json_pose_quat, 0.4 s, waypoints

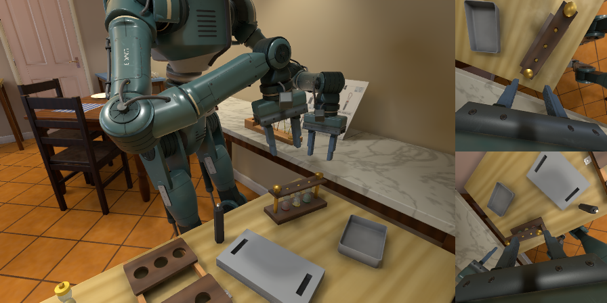R 394 -141 255, 18 13 -98, -69 -69 -22, 50. L 446 57 167, 3 -7 -100, -97 24 -5, 50. Base. Camera 550 -672 483, -46 79 -41, 86 51 -1
{"right": {"position": [0.394, -0.141, 0.255], "rotation": [0.095, -0.916, 0.385, -0.058], "gripper": 0.050}, "left": {"position": [0.446, 0.057, 0.167], "rotation": [0.011, 0.617, -0.786, 0.037], "gripper": 0.050}, "base": [0.000, 0.000, 0.000]}

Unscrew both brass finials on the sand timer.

{"right": {"position": [0.375, -0.104, 0.165], "rotation": [0.022, -0.776, 0.630, -0.009]}, "left": {"position": [0.448, 0.044, 0.135], "rotation": [0.000, 0.587, -0.810, 0.001]}}
